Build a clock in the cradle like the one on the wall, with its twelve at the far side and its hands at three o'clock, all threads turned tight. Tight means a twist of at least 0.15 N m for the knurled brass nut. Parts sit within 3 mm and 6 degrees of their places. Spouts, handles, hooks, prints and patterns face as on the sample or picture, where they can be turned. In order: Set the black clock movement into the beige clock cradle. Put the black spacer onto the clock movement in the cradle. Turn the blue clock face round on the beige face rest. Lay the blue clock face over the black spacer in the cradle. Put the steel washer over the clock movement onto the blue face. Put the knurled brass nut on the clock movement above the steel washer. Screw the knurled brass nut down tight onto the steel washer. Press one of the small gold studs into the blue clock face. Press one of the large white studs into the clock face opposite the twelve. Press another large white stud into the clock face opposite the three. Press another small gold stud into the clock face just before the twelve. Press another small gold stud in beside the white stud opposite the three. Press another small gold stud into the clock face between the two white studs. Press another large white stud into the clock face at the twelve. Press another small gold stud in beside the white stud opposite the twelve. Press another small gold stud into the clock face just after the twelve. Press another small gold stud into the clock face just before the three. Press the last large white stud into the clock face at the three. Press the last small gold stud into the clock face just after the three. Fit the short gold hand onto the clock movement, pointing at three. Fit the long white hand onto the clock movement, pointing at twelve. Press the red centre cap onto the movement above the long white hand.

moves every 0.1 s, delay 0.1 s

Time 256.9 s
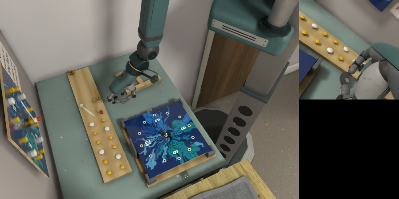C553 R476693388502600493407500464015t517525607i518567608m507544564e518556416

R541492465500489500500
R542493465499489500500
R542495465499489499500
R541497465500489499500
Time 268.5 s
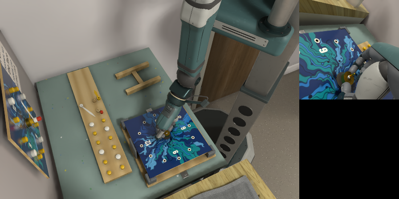C553 R514701358500600496431497428010t517530607i518564607m506544568e536561389

Rt500499500i500501500
Rt500496500i500503500
Rt499495501i499505500
Rt499496500
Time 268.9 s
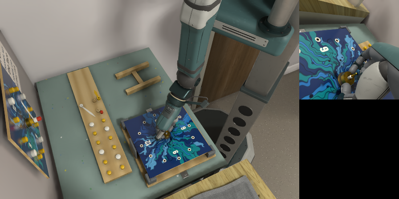C553 R514702358500600496431497428013t516527606i517567608m506544568e536562389

Rt500498500i500502500m500500503
Rm500499504
Rm500499505
R500498500t501500500
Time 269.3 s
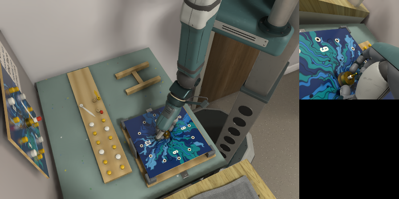C553 R514702358500600495431497428017t516524607i517570608m506544571e536562389

R500495500m500500502
R501486498502497500500m500500501
R502480496505495500500m500500501
R502485498504496500500
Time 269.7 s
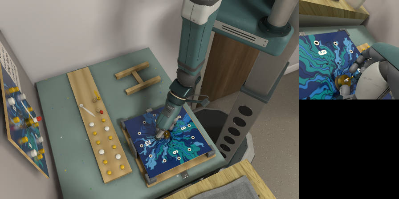C553 R514698357500600498433498426017t517524607i517570608m506543573e537559389

hold
hold
hold
Rt500499501i499501502
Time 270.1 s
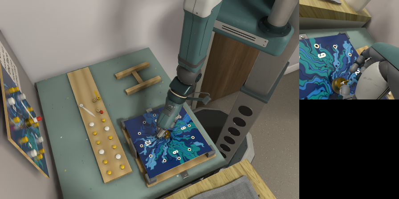C553 R515695357500600500435500424017t517524607i517570608m506543574e538555390

Rt501494508i498508510
Rt501482516i498522516
Rt500471515i499528513
Rt500471508i501522506
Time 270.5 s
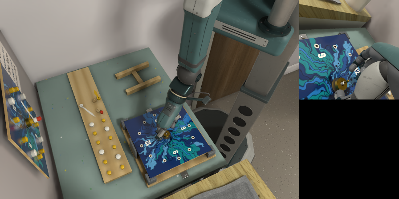C553 R515695357500600500435500424037t518512619i515586622m506543574e538555390

Rt499481501
Rt498492499i500506499
hold
hold
R500504500t499511501i500489501
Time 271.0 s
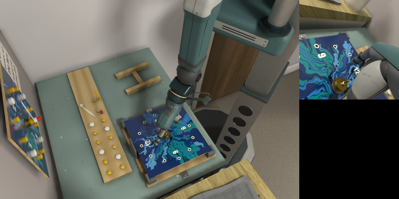C553 R515695357500600500435500424071t516488623i515605624m506543574e538555390

R500508500
R500506500t500514501i500487501
Rt500512500i500488500
Rt500512500i500487500
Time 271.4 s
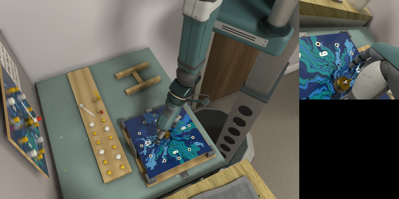C553 R514698357500600500435500424051t515502625i515591625m506543574e538557389

R501500500t500511500i500489500
R506501496500498500500t500511500i500488500
R511501493500497500500t500510500i500488500
R514500500t500509500i500495500
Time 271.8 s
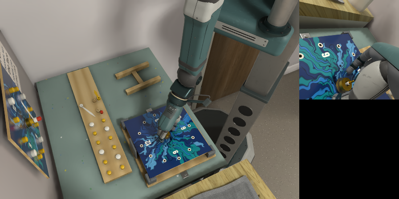C553 R516698356500600500436500423029t515516625i515575626m506543574e538558389

R514500509500499500500t500508500i500495500
R504500509500500500500t500501499i500495499m500500499
R493500505500502500500t500503500i500497500m500500501
R487500506500504500500t500503499i500497499m500501500
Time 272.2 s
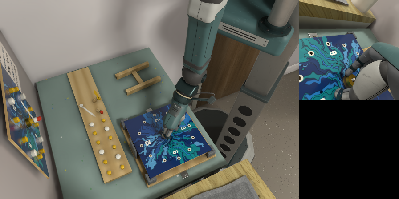C553 R519698358500600500437500422018t515523624i516569625m506543574e539557388

R487501511500504500500t500505499i500496499m500500498
R492501516500504500500t500504499m500500497
R496500515m500500497
R487500497m500500497
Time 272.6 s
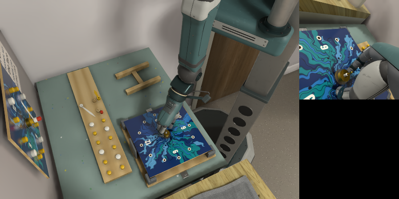C553 R515698362500600499433499426016t515527623i515573626m506543572e537557390

R477500478m500500497
R487500480t500501500i500496500m500500497
R503500492500498499500i500498500m500500497
R512500493500497500500
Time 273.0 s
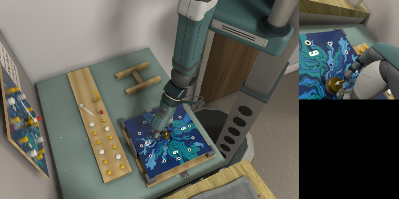C553 R510698356500600500433500426014t511525624i516565625m506544568e536558391

R513500489500496500500t505500501i499504501m500499505
R508501485500497500500m500499505
R503501487499498500500t509504501m500499504
R512500505t508509500m500500502
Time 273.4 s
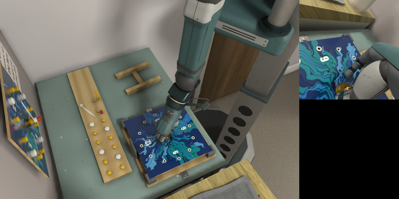C553 R514698352500600501437501423023t513517625i515568626m507542571e539558388

R522500523t505510499m500500502
R513499520t500504499
R497500509500502500500t497500500m500501501
R488501507500503500500m500501501
